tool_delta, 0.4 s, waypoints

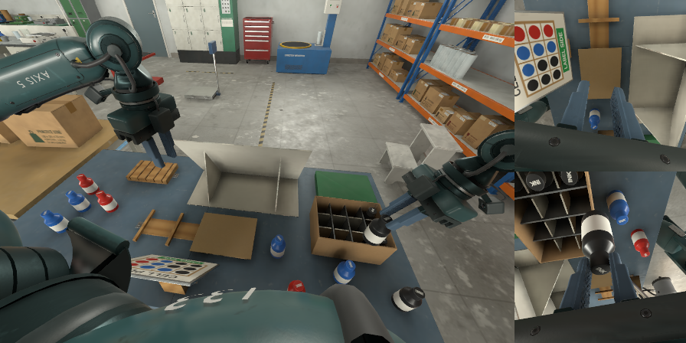R 294 362 237, -44 90 2, -6 -1 -100, 23. L -204 262 329, 0 100 1, 39 -1 92, 27. Base. Head 23 43. Camera 587, 0 68 73, 100 0 0

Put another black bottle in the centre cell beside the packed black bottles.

R519426518506500510494 L500500500 B500500500
